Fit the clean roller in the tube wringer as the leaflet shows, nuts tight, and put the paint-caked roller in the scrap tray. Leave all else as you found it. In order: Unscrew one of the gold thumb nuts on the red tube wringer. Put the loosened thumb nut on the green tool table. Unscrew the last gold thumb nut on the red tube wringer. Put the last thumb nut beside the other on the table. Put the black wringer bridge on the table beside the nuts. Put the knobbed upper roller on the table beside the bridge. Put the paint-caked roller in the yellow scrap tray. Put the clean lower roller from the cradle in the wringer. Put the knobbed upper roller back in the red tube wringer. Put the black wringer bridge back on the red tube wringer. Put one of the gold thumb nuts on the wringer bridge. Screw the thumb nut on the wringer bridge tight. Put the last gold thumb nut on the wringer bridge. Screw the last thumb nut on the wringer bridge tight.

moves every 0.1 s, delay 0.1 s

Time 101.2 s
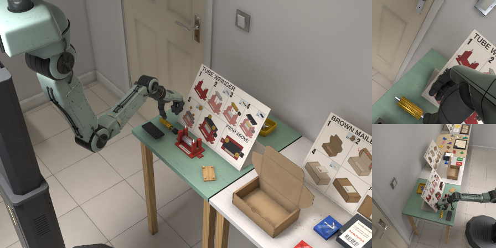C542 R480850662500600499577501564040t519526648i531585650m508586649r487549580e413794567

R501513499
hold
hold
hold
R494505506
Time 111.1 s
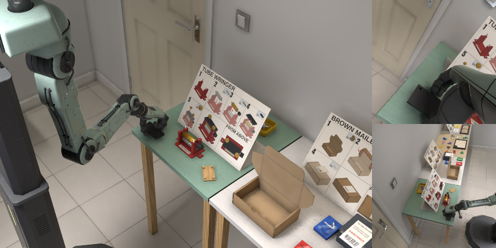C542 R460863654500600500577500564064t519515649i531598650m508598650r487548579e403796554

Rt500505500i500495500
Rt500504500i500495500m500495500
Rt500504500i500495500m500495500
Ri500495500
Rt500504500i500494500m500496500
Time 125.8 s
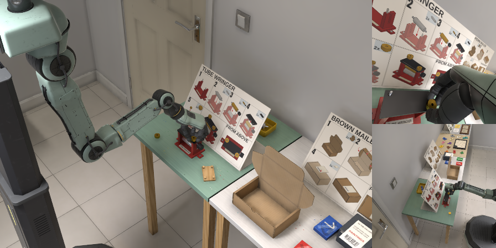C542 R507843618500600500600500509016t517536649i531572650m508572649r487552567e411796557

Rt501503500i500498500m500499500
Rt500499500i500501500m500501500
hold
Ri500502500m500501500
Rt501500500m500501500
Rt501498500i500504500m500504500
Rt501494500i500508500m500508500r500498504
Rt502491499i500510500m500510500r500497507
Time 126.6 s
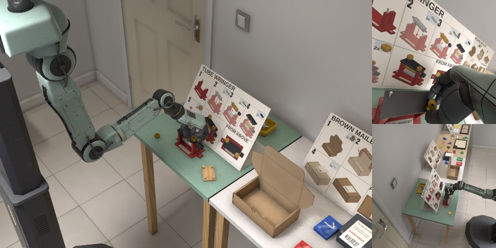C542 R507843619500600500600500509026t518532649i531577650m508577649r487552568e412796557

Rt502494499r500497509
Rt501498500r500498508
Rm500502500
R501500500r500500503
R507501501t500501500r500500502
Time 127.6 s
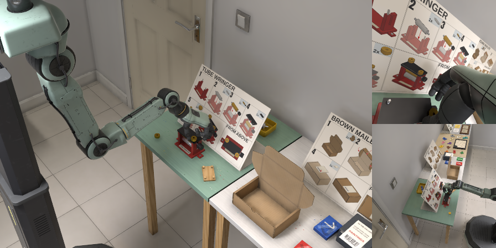C542 R512843623499600500599501513046t520519649i531585650m508585649r487548580e417794561

R517500501501496499500t500513499
R516499494500496500500t497513499
R511499489500495500500t495508499
R503500486500495499500t493505499
R494501487500496500500t495500500
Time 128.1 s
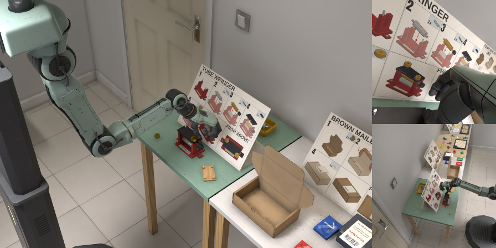C542 R518843620500600500598500521031t520535648i531585650m508585649r487548580e419794560

R489500490500496500500t497497500
R486501494500495500500t498493501
R484502499500495500500t500490501
R485502506500496500500t502487502
R487501512500496501500t505486503
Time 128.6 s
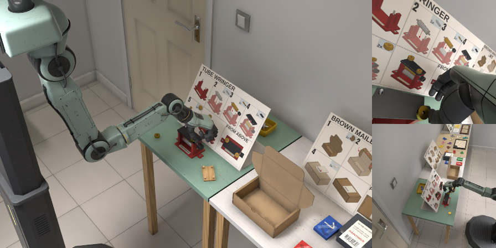C542 R512843617500600500596500529032t511533647i531585650m508585649r487548580e414795556

R493500517500496500500t510489502
R500500518500496500500t512496501
R507500516500496500500t510502500
R512499510500496500500t506506500
R514499504500496500500t502507500
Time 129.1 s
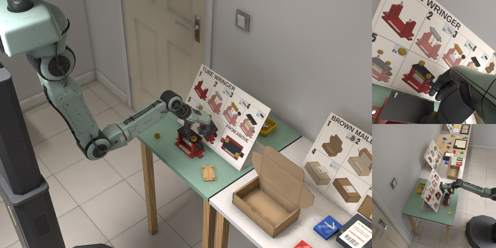C542 R513844625500600499593500537046t525520649i531585650m508585649r487548580e417794559

R515499498501496500500t499508500
R511500493501496500500t496506499
R507500488500496499500t492506499
R500500485500495500500t489503499
R492501485500495500500t489498500
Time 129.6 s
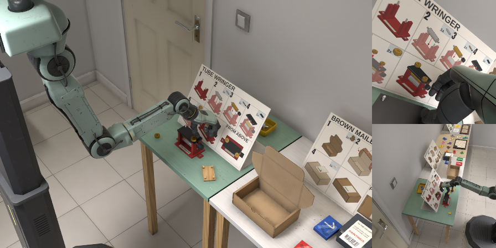C542 R517843622500600500590500543030t525536647i531585650m508585649r487548580e419794559

R486501488499495500500t490493501
R483502494499495500500t493489502
R483502502500495501500t498486503
R485502509500496501500t502487502
R490502514500496500500t506491502
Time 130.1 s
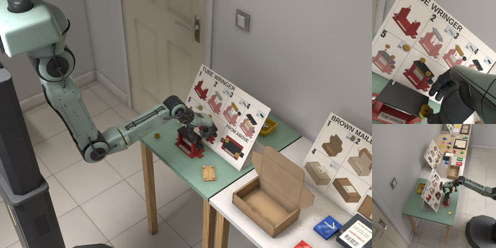C542 R511843620500600500586500551041t510525648i531585650m508585649r487548580e414795556

R496501516500496500500t509497501
R503500515500496500500t510503501
R509499513501496500500t509507500
R514499509501496500500t506512499
R517499503500496500500t502514498
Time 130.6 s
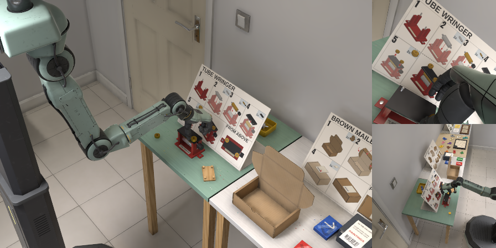C542 R511843626500600500582500557050t523516650i531585650m508585649r487548580e417795558

R515500496500496500500t496515498
R510499490500495499500t492510498
R502499485500495499500t490506499
R495501484500495500500t492500500
R489502488500495501500t494496501
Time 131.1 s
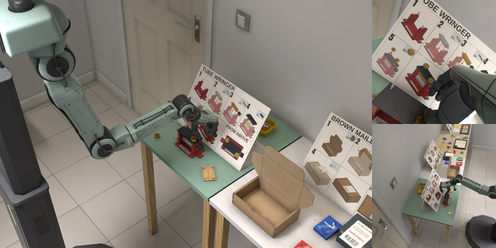C542 R516843622500600500577500564027t520538646i531585650m508585649r487548580e420794558

R486501493500496500500t496491502
R484502499500496500500t500488503
R484502505500496501500t503487503
R486501511500496501500t507489502
R490500516500496500500t511495501
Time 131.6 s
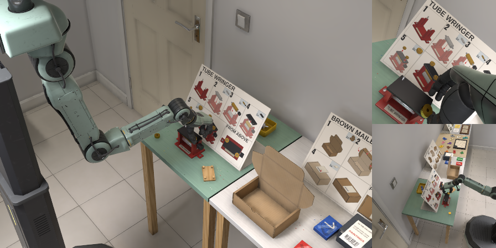C542 R510843621500600500572500570044t511522649i531585650m508585649r487548580e416795556

R498500517500496500500t511502500
R506500516500496500500t509507500
R513500512501496500500t505510499
R516499506501496500500t501512499
R515499499500496500500t496511499
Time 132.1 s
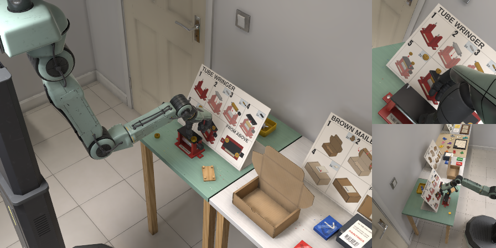C542 R512843628500600500566500575041t529524649i531585650m508585649r487548580e422793560

R512499492500495500500t492508499
R506500486500495500500t491503500
R499501483500495500500t491498500
R492501485500496500500t494494501
R487501489500496500500t496490501
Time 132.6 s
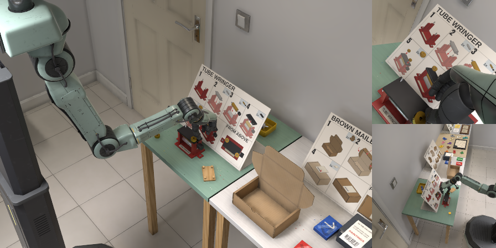C542 R515843622500600500560500580028t517538647i531585650m508585649r487548580e423793558

R484501496500495500500t499488502
R482502502500495501500t503489502
R484501508500496501500t507492502
R489500513500496500500t509497501
R496500517500496500500t509502500
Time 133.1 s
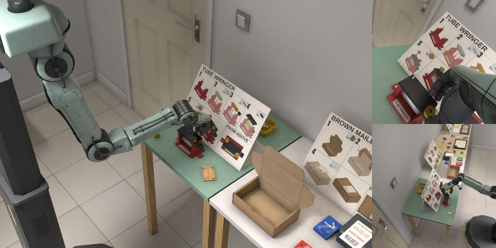C542 R507843623500600500553500585047t516519649i531585650m508585649r487548580e419794557

R503500517500496500500t507506499
R510500515500496500500t504510499
R514499511500496500500t500513499
R516499503501496500500t495513499
R515499494501496500500t492510499
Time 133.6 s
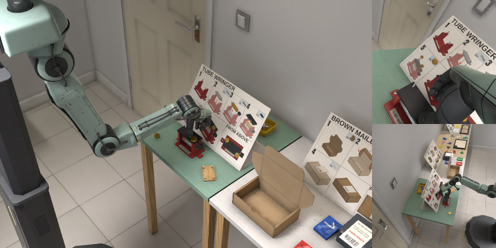C542 R510843630499600499547501588041t529525649i531585650m508585649r487548580e424793560

R510499487500495499500t490504499
R503500484500495499500t491499500
R495501485500495500500t494496500
R489501488500496500500t497493501
R485501493500496501500t500491501
